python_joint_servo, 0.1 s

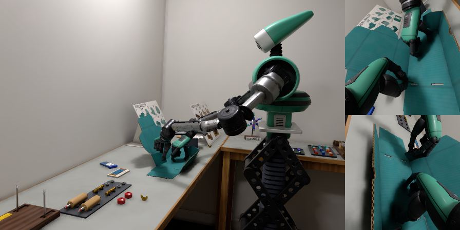R joints 46 30 -76 87 42 -42 11, 462 -7 807, 4 -3 -100, 64 77 0, 38, tips 15 11 114, 15 84 115, 7 44 74, -10 40 66, -21 39 60. L joints 42 41 -57 80 86 -43 -53, 521 131 854, 15 -8 -99, -38 91 -13, 0, tips 14 -39 123, 22 -49 123, 7 -58 124, -10 -42 56, -22 -41 52. Torso joints 354. Base. Camera 128 1681 1292, 22 -97 -14, -97 -23 5
right.servo_j([0.801, 0.525, -1.335, 1.526, 0.732, -0.725, 0.186])
right.gripper.move(0.038)
right.move_thumb(0.015, 0.011, 0.114)
right.move_index(0.015, 0.084, 0.115)
right.move_middle(0.007, 0.044, 0.074)
right.move_ring(-0.010, 0.040, 0.066)
right.move_little(-0.021, 0.039, 0.060)
left.servo_j([0.727, 0.719, -1.002, 1.401, 1.502, -0.748, -0.926])
left.gripper.move(0.000)
left.move_thumb(0.014, -0.039, 0.123)
left.move_index(0.022, -0.049, 0.123)
left.move_middle(0.007, -0.058, 0.124)
left.move_ring(-0.010, -0.042, 0.056)
left.move_little(-0.022, -0.041, 0.052)
torso.move(0.354)
base.move(0.000, 0.000, 0.000)

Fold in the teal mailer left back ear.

right.servo_j([0.803, 0.506, -1.345, 1.489, 0.744, -0.729, 0.171])
right.gripper.move(0.044)
right.move_thumb(0.016, 0.010, 0.114)
right.move_index(0.015, 0.091, 0.117)
right.move_little(-0.021, 0.039, 0.059)
left.servo_j([0.645, 0.753, -1.019, 1.513, 1.285, -0.541, -0.716])
left.move_thumb(0.017, -0.052, 0.117)
left.move_index(0.022, -0.046, 0.122)
left.move_middle(0.006, -0.047, 0.119)
left.move_ring(-0.010, -0.043, 0.056)
left.move_little(-0.022, -0.042, 0.051)
